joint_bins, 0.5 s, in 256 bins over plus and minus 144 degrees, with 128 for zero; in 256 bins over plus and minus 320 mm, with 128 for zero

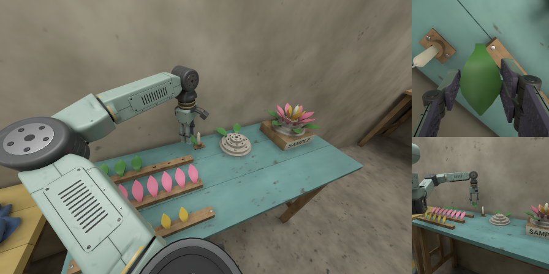R joints -47 111 81 101 68 95 69, 704 -60 956, 1 2 -100, -81 59 1, 44. Torso joints 610. Base. Camera 238 -20 1348, 74 -18 -65, -24 -97 0

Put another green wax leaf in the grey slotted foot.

145 128 133 120 128 128 92 92 128 128 128 128
